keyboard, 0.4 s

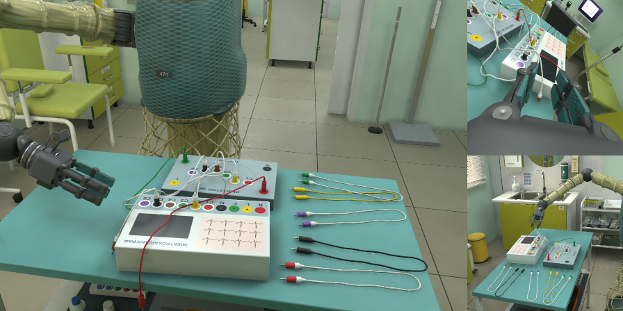R -292 516 776, 89 44 -12, -1 -24 -97, 36. Camera 664, 1 48 88, 100 -2 0

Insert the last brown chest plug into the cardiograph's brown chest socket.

> a3 f39 s16 k1 q4 l1
